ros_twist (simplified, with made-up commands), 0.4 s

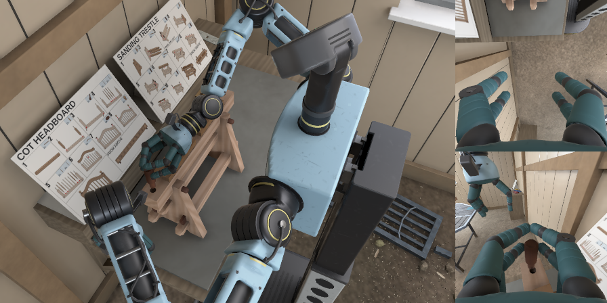R 399 163 410, 28 94 -20, 96 -29 0, 0, tips 19 -8 130, 19 5 131, -19 18 131, -19 -18 131. L 334 361 394, 10 -1 -99, -99 3 -10, 72, tips 19 44 131, 19 -44 131, -19 -44 131, -19 44 131. Base. Camera -14 578 1201, 26 -55 -80, -91 -42 0

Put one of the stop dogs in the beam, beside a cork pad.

right_twist: {linear: {x: 0.000, y: 0.000, z: -0.002}, angular: {x: -0.02, y: 0.01, z: 0.01}}
right_gripper: {position: 0.000}
right_thumb: {thumb_x: 0.000, thumb_y: 0.000, thumb_z: 0.000}
right_index: {index_x: 0.000, index_y: 0.000, index_z: 0.000}
right_middle: {middle_x: 0.000, middle_y: 0.000, middle_z: 0.000}
right_ring: {ring_x: 0.000, ring_y: 0.000, ring_z: 0.000}
left_twist: {linear: {x: 0.001, y: -0.002, z: 0.000}, angular: {x: 0.00, y: 0.00, z: 0.00}}
left_gripper: {position: 0.073}
left_thumb: {thumb_x: 0.000, thumb_y: 0.000, thumb_z: 0.000}
left_index: {index_x: 0.000, index_y: 0.000, index_z: 0.000}
left_middle: {middle_x: 0.000, middle_y: 0.000, middle_z: 0.000}
left_ring: {ring_x: 0.000, ring_y: 0.000, ring_z: 0.000}
cmd_vel: {linear: {x: 0.000, y: 0.000}, angular: {z: 0.000}}
